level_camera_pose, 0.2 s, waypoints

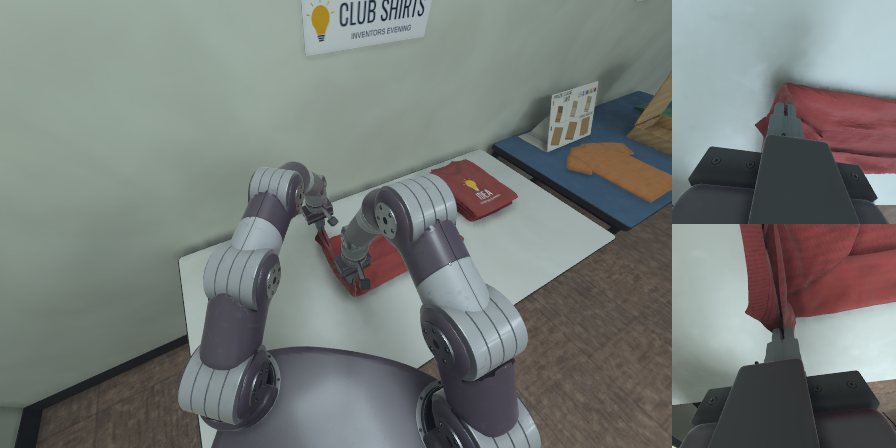R 46 709 376, -2 100 3, 89 0 46, 3. L -59 711 583, 3 99 10, 89 -7 46, 3. Base. Camera 839, 0 77 64, 100 0 0
R511677344498600503589500546003 L485678396503599510589493546003 B500500500

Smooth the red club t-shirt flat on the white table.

R517671347500600500589500546003 L491672399503599511589492546000 B500501500
